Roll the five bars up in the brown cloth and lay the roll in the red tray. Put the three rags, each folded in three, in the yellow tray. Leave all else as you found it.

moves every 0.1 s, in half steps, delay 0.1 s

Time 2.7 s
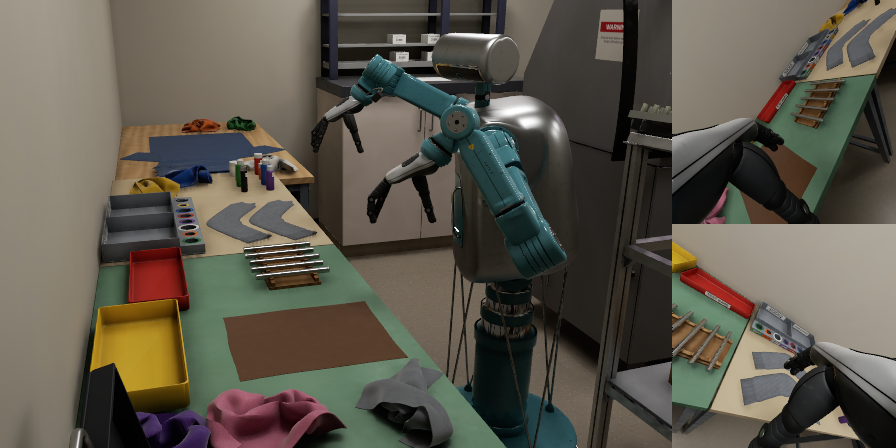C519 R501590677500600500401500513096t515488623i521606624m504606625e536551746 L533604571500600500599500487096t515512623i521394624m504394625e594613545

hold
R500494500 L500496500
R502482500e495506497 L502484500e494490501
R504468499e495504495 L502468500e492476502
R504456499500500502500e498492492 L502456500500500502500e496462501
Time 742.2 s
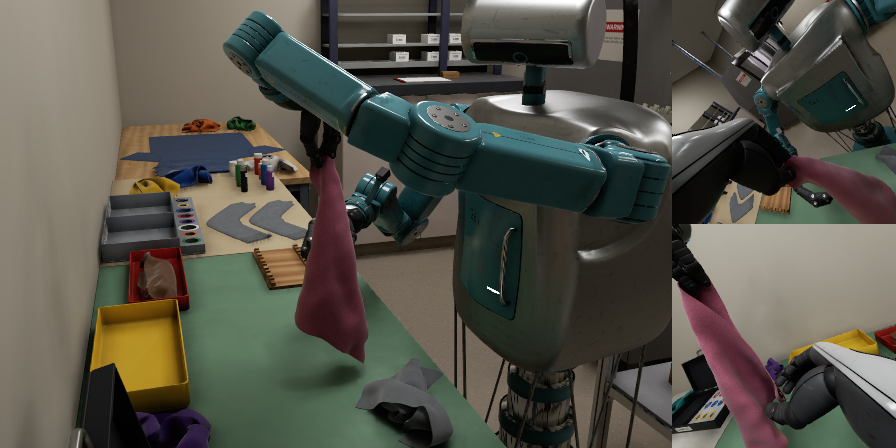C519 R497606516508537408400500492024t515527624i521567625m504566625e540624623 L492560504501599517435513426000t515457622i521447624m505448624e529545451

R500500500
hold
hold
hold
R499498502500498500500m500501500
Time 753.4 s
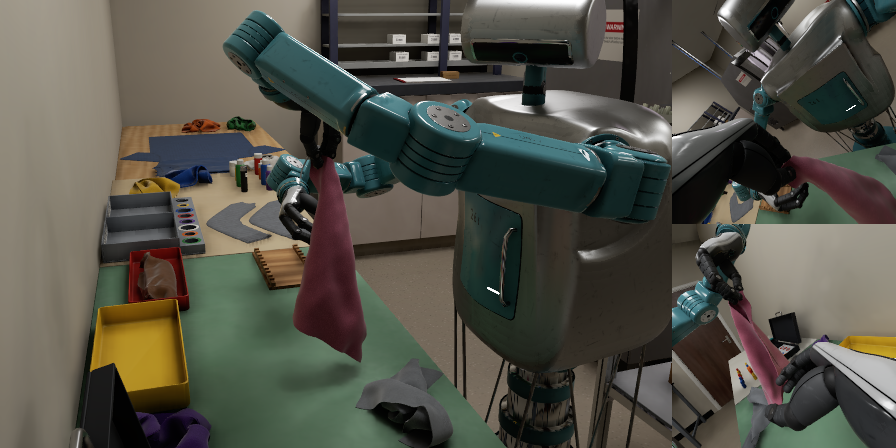C519 R495601536574537444439500421028t515525624i521568625m504568625e520599635 L492560504501599517435513426000t515457622i521447624m505448624e529545451

hold
hold
hold
hold
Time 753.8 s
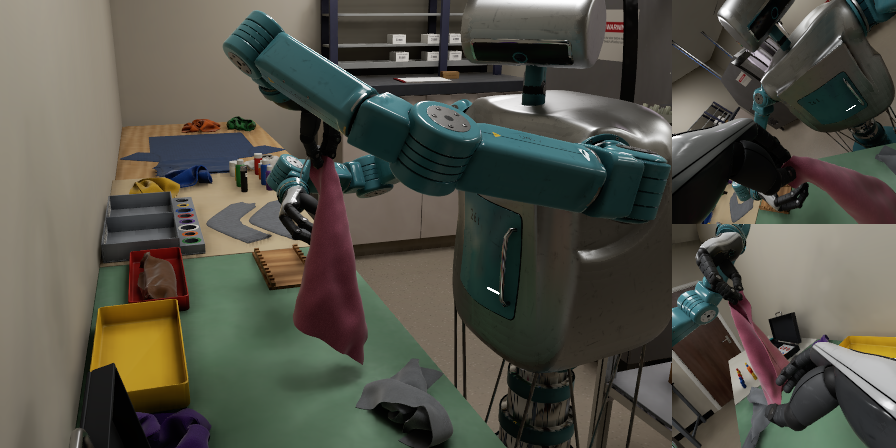C519 R495601536574537444439500421028t515525624i521568625m504568625e521599635 L492560504501599517435513426000t515457622i521447624m505448624e529545451

hold
hold
hold
hold
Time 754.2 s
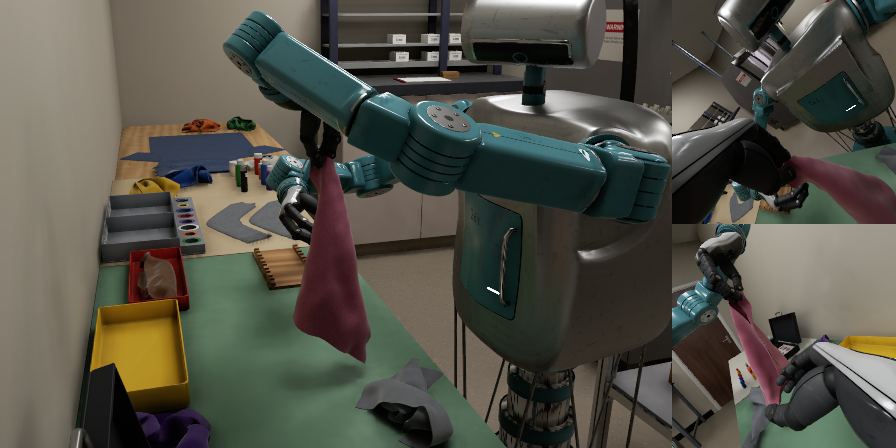C519 R495601536574537444439500421028t515525624i521568625m504568625e521599635 L492560504501599517435513426000t515457622i521447624m505448624e529545451

hold
hold
hold
hold
hold
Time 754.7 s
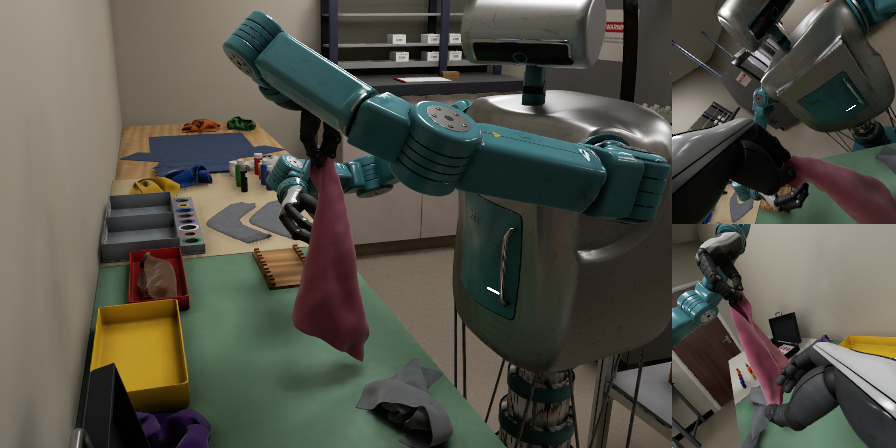C519 R495601536574537444439500421028t515525624i521568625m504568625e521599635 L492560504501599517435513426000t515457622i521447624m505448624e529545451

hold
hold
hold
hold
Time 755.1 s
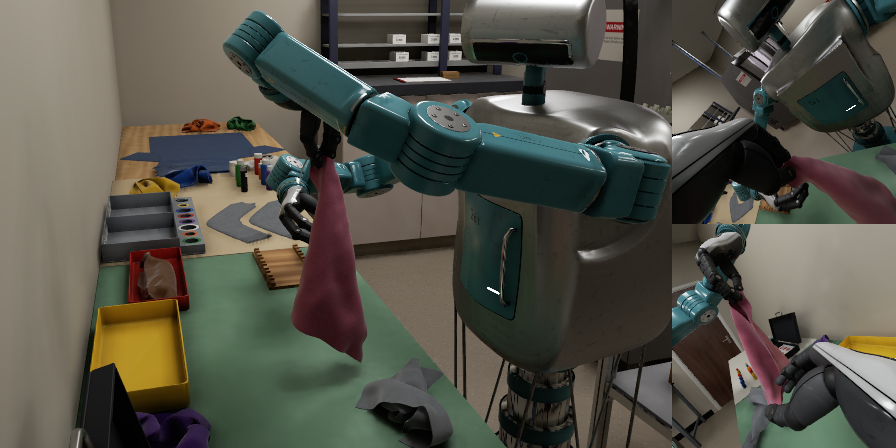C519 R495601536574537444439500421028t515525624i521568625m504568625e521599635 L492560504501599517435513426000t515457622i521447624m505448624e529545451

hold
hold
hold
hold
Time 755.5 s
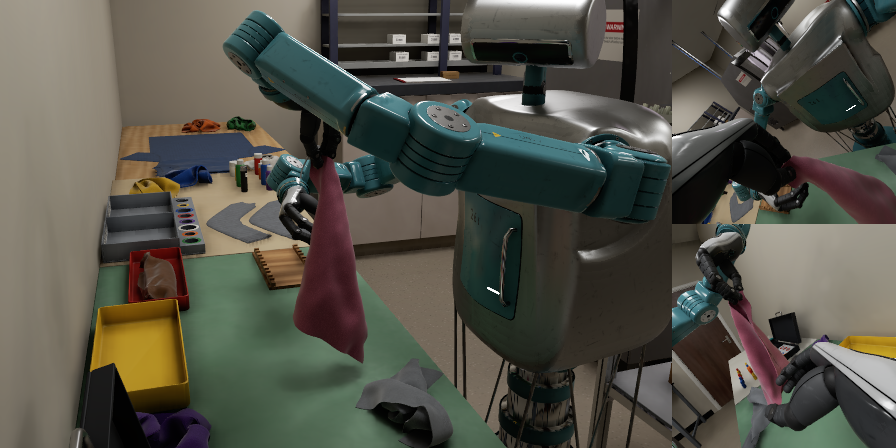C519 R495601536574537444439500421028t515525624i521568625m504568625e521599635 L492560504501599517435513426000t515457622i521447624m505448624e529545451

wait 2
R498502499
R496502499 L500500500500498500500
R491504498500502498500 L498500499500492500500
R487506497 L495500497500488500500
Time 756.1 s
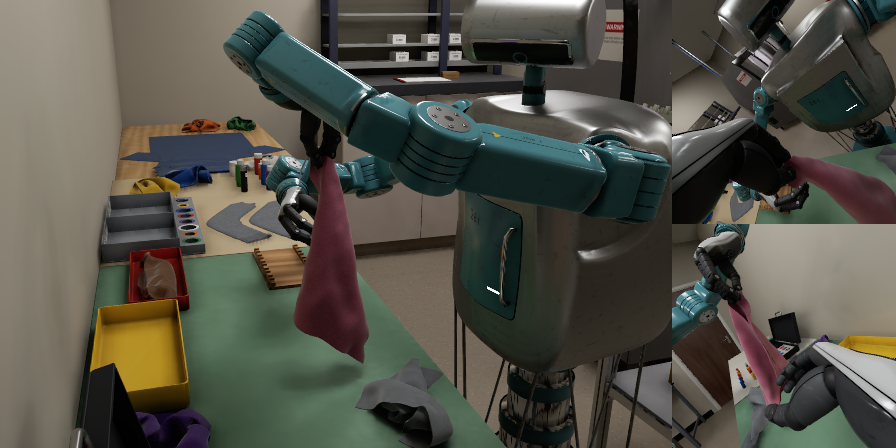C519 R494601536574537443439500421028t515525624i521568625m504568625e520599635 L492560504501599517436513425000t515457622i521447624m505448624e529545450

R483508496500502498500 L493500496500484500500
R481508496497504497500 L493500496502482500500
R481508496 L493500498502482500500
R481508496498502499500 L495500497500484500500
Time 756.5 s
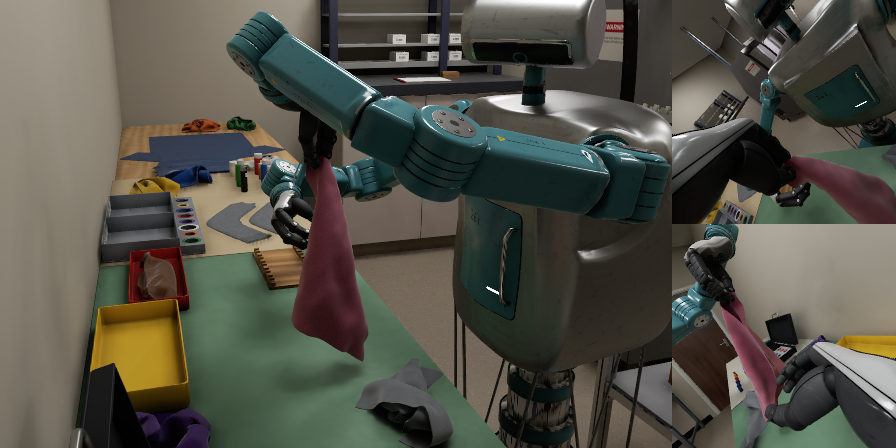C519 R490603535573535441437500422028t515525624i521568625m504568625e519601633 L491561503499599517445514418000t515457622i521447624m505448624e530546447

R481508496498502499500 L495498497500484500500
R481508496499504496500 L493500496500482500500
R481508496500504498500 L493500496500482500500
R481508496498502499500t500501500 L493500496500482500500
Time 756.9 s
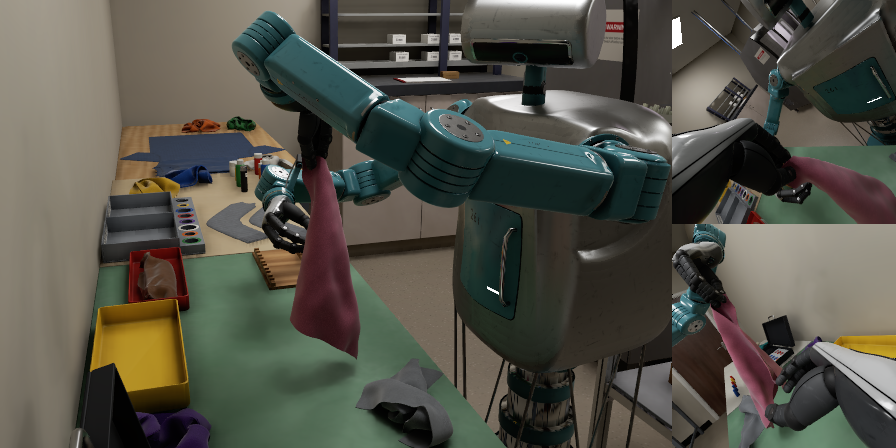C519 R486604534573533439436500423028t515525624i521568625m504568625e518602631 L489561502497599517456514411000t515457622i521447624m505448624e531547443

R481508496498502499500i500499500 L493500498500482502500
R481508496498504499500 L493500498500482502500e511496479
R481508496498504499500 L495500495500482500500
R481508496497504497500i500501500 L495498497500482500500
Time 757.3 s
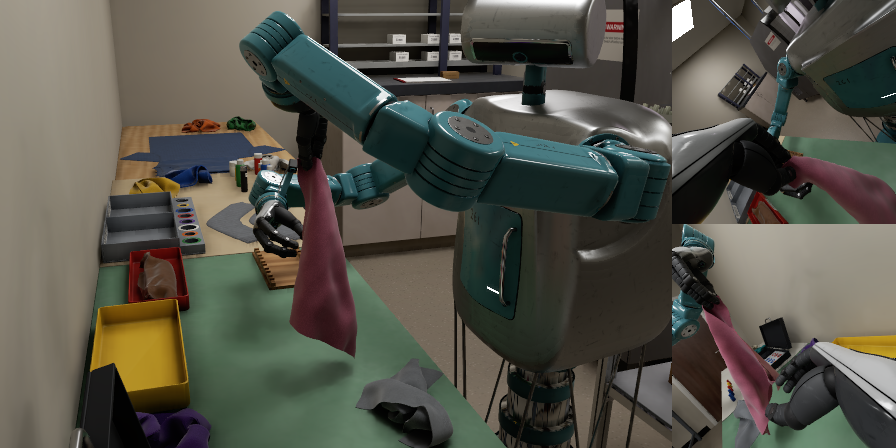C519 R482606533572531437434500425027t515526624i521568625m504568625e517603628 L488561501494599516468513406000t515457622i521447624m505448624e533547439

R481508496i500500501m500499500 L493500496502482500500
R481506496500502498500i500499500 L493500496502484500500
R481508496500502498500i500499500 L493500498500484500500
R481508496497504497500e492500492 L493500498500482500500
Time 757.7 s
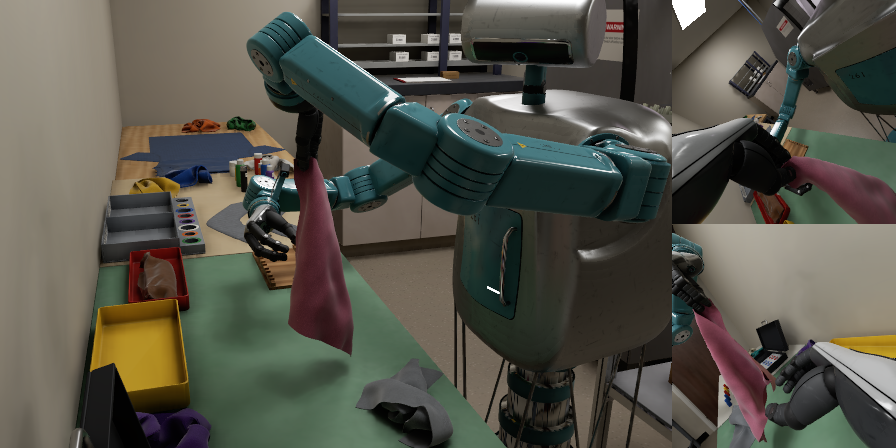C519 R477607533571528436433500426026t515526624i521567626m504568625e516604625 L486561500493598516481514403000t515457622i521447624m505448624e534547436

R481508496 L493500498500482500500
R479508497498502499500 L493500496500482500500
R481508496498502499500 L495498495500482500500
R481508496498504499500i500499500 L495500497500482500500
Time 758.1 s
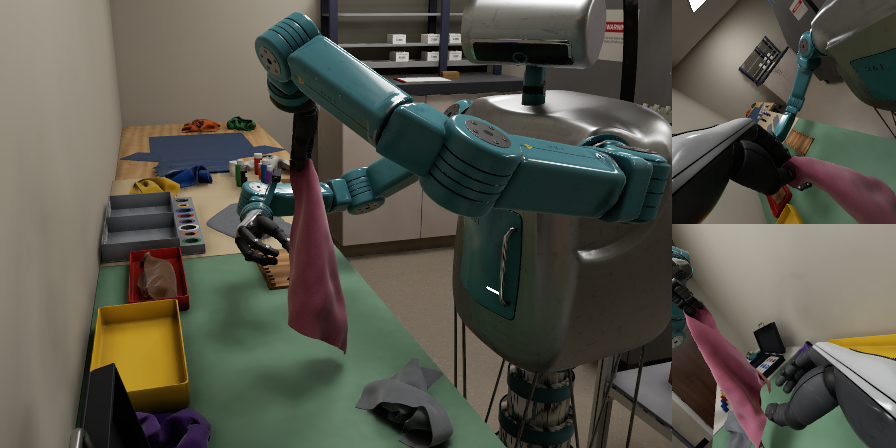C519 R473609532571526434432500427026t515526624i521567625m504568625e514605623 L485561500491599514494514401000t515457622i521447624m505448624e536547433

R481508496500504498500t500501500m500499500 L493500498500484500500
R481508496499504496500 L493500498500484500500e513488487
R481508496 L493500498500482500500
R481508496498502499500 L495500495500482502500
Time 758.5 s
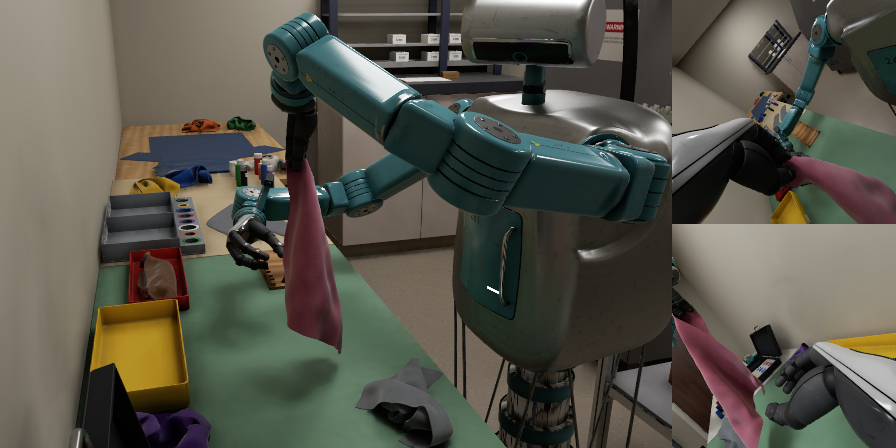C519 R469611531569524432430500429025t515527624i521566625m504567625e513606620 L483561499489599513507514401000t515457622i521447624m505448624e538546430

R481508496498502499500 L493500496500482502500
R481508496498504499500 L493500496500482500500
R483506496498504499500 L495498497500484500500
R485506497 L496500499500486500500
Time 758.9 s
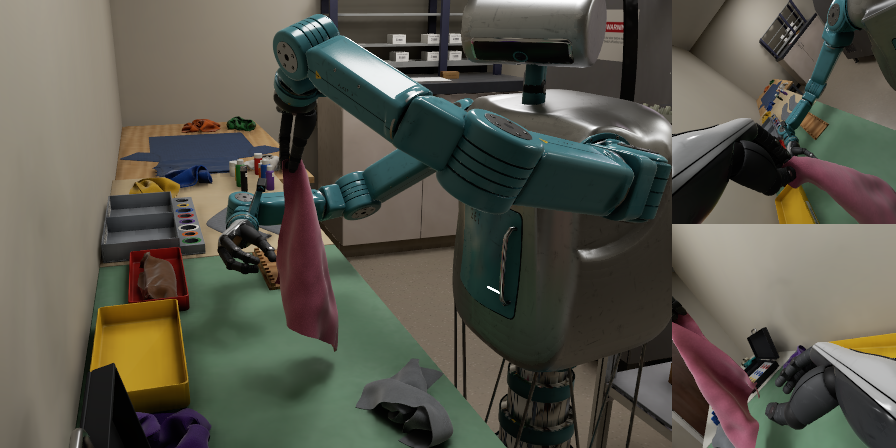C519 R465612530568522430428500430024t515527624i521566625m504567625e512606616 L482561498487598511520514403000t515457622i521447624m505448624e540544428

R489504498500502498500 L496500499500490500500
R494502499
L500500500500498500500
L500500500
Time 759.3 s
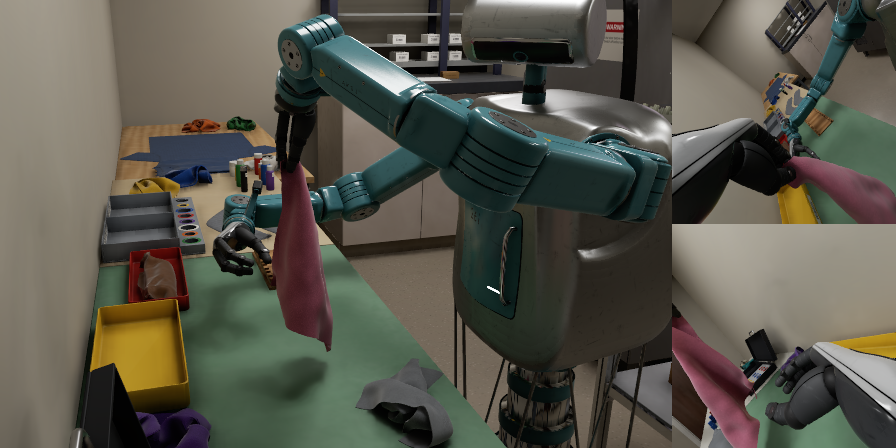C519 R462613530568520429428500431024t515527624i521566625m504567625e511606614 L481560498486598510526514404000t515457622i521447624m505448624e541544427

hold
R500502500
hold
hold
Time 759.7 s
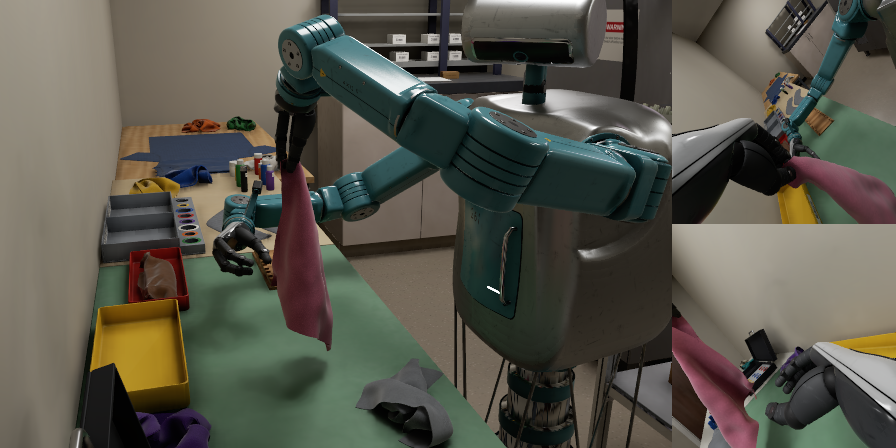C519 R462613530568521429428500431024t515527624i521566625m504567625e511606614 L481561498486598510526514404000t515457622i521447624m505448624e541544427

hold
hold
hold
hold
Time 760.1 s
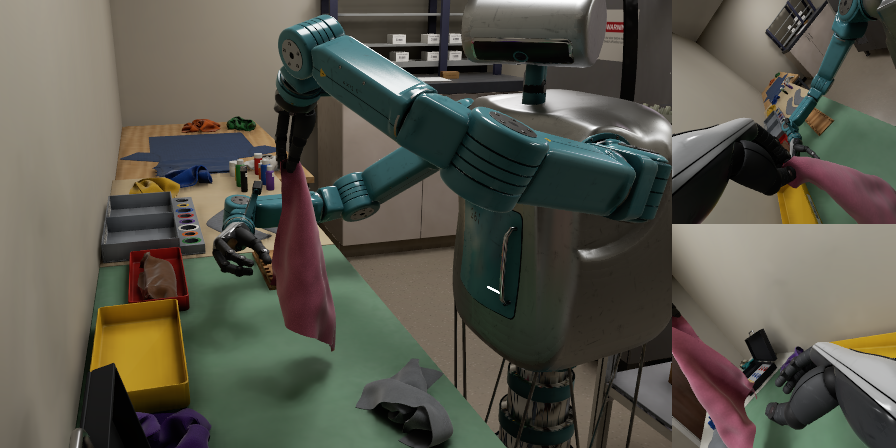C519 R462613530568521429428500431024t515527624i521566625m504567625e511606614 L481561498486598510526514404000t515457622i521447624m505448624e541544427

hold
hold
hold
hold
hold
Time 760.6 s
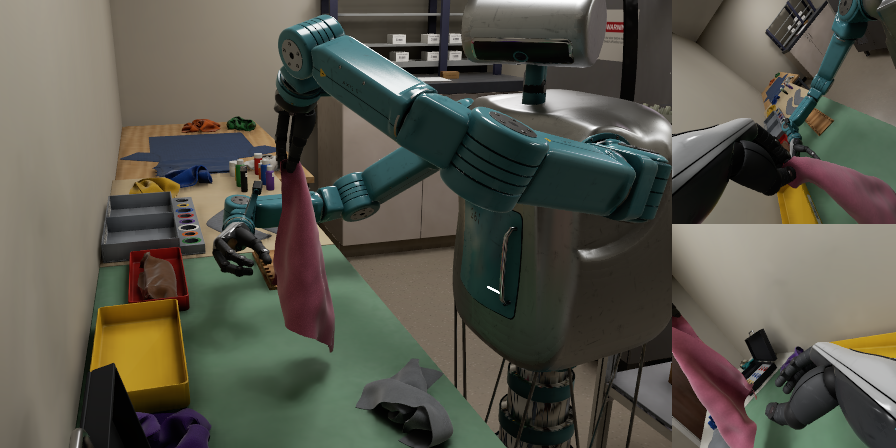C519 R462613530568521429428500431024t515527624i521566625m504567625e511606614 L481561498486598510526514404000t515457622i521447624m505448624e541544427

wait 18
R501500496
R504502491498504500500
R508504484498508499500
R513508476497512497500
R515510468495516497500
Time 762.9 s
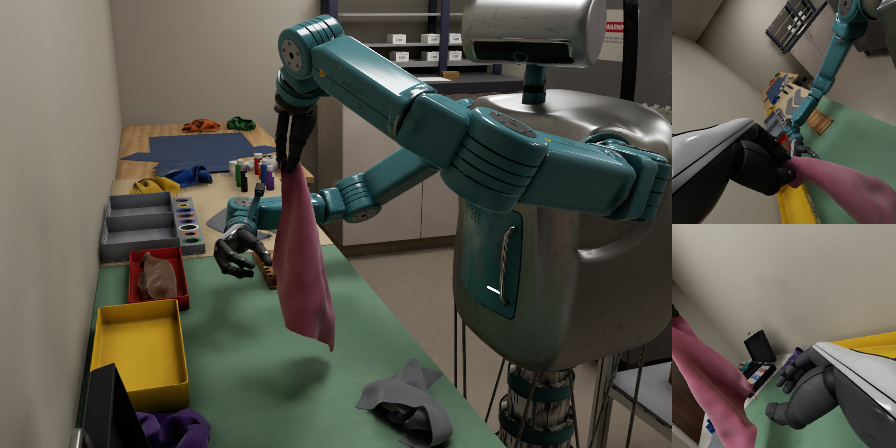C519 R463613528566520427426500433024t515527624i521566625m504567625e512607614 L481561498486598510526514404000t515457622i521447624m505448624e541544427

R516512463495518497500
R518510463495518497500t500504499i500497499m500499500
R518512463495518497500t500501500i500499500m500501500
R518512463495518497500m500499500
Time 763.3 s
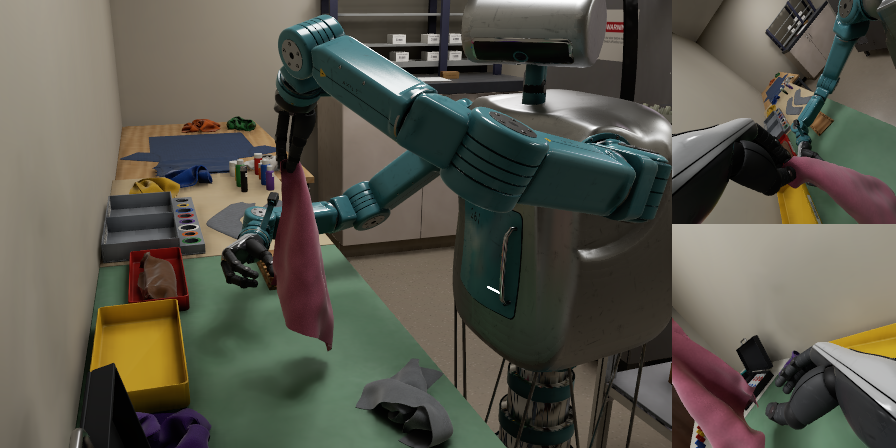C519 R466616520557516419418500443023t515528624i521566625m504566625e517612615 L481561498486598510526514404000t515457622i521447624m505448624e541544427

R518512463497518497500i500501500m500500501e516514506
R518510465498518499500m500499500
R517508467496516499500
R515508470496512499500
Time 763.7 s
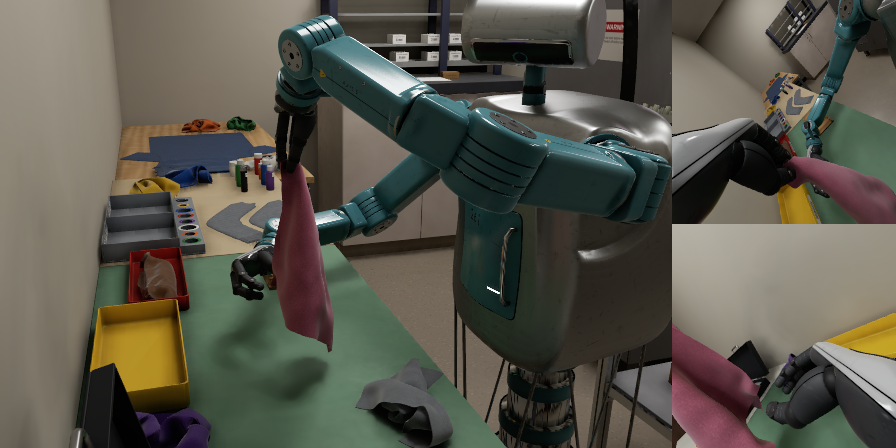C519 R470618512545513412411500454023t515528624i521565625m504566626e521616616 L481561498486598510526514404000t515457622i521447624m505448624e541544427

R512508474498508499500
R511504477
R509502479
R507500480
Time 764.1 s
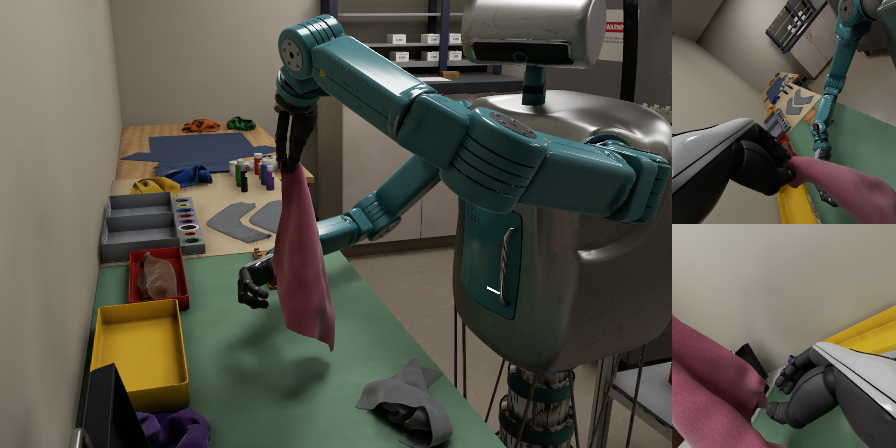C519 R472619506540510409408500460022t515528624i521565625m504566625e522618614 L481560498486598510526514404000t515457622i521447624m505448624e541544427

R507502480
R510504481
R510502481
R508502482
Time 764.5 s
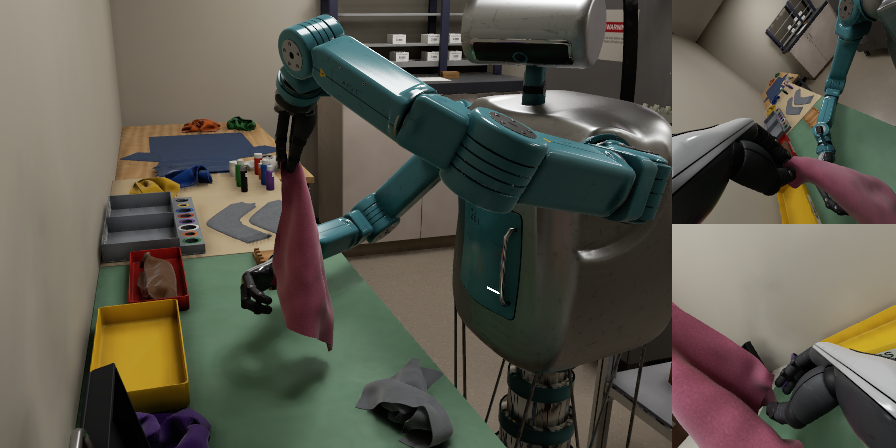C519 R474620502540510409408500460022t515528624i521565625m504566625e521618612 L481561498486598510526514404000t515457622i521447624m505448624e541544427

R506502484
R504502489
R502500493
hold
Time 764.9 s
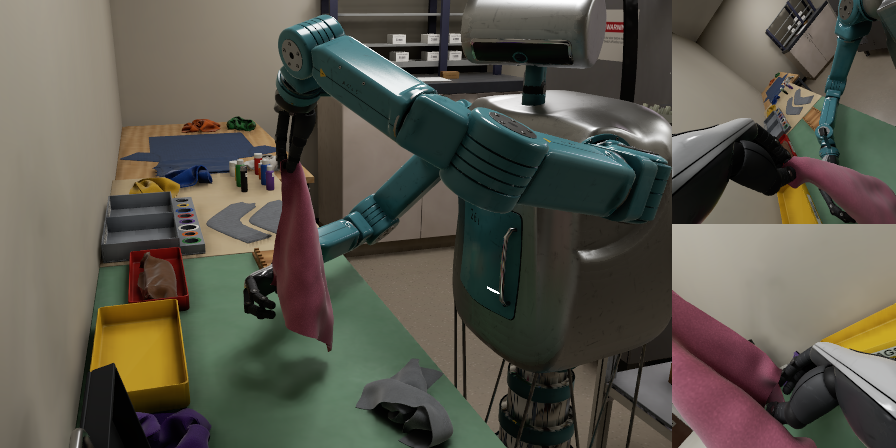C519 R476620498540510409408500460022t515528624i521565625m504566625e521618610 L481561498486598510526514404000t515457622i521447624m505448624e541544427

R500500500
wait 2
Rt500502500i500499500m500498500
R502500501t500503500i500499500m500499500
R504500501t501509498i500496499m500497499
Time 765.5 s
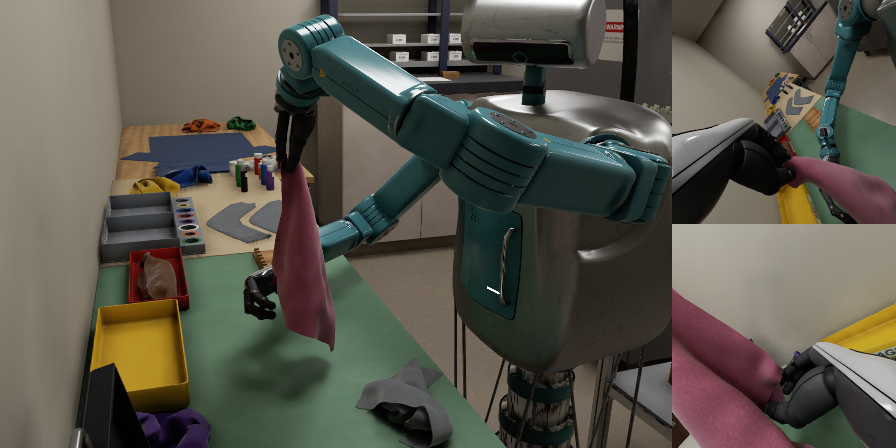C519 R476620498540510409408500460021t515529624i521565625m504565625e520618610 L481561498486598510526514404000t515457622i521447624m505448624e541544427

Rt500504500i500497500m500496500
R502500500t500503500m500496500
R502500500i500498501m500496501
R502500500i500497500
